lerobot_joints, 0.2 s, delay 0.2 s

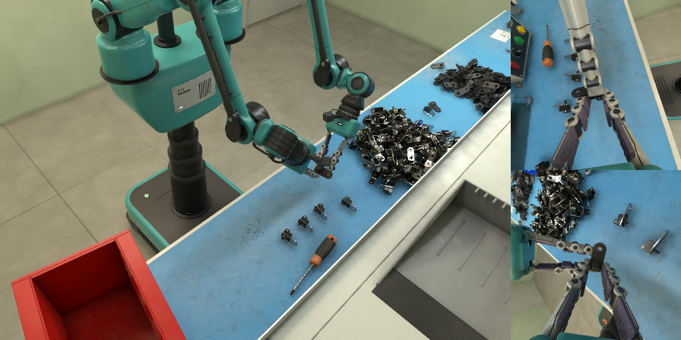R joints -7 62 155 40 82 -1, 596 57 94, 5 65 -76, 11 -76 -64, 22. L joints 6 61 157 36 86 -96, 600 90 78, 12 -57 -81, -99 -6 -10, 22. Torso joints 272. Camera 1002 -642 888, -47 51 -72, 70 71 5
{"right_j1.pos": -7.1, "right_j2.pos": 62.0, "right_j3.pos": 154.5, "right_j4.pos": 40.3, "right_j5.pos": 82.2, "right_j6.pos": -1.2, "right_grip.pos": 19, "left_j1.pos": 6.2, "left_j2.pos": 61.4, "left_j3.pos": 157.0, "left_j4.pos": 35.8, "left_j5.pos": 86.5, "left_j6.pos": -95.7, "left_grip.pos": 19, "t1.pos": 272.1}

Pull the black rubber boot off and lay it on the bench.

{"right_j1.pos": -4.8, "right_j2.pos": 58.4, "right_j3.pos": 153.2, "right_j4.pos": 40.8, "right_j5.pos": 83.6, "right_j6.pos": -2.9, "right_grip.pos": 0, "left_j1.pos": 6.2, "left_j2.pos": 61.6, "left_j3.pos": 157.1, "left_j4.pos": 35.3, "left_j5.pos": 86.4, "left_j6.pos": -95.6, "left_grip.pos": 0, "t1.pos": 272.1}
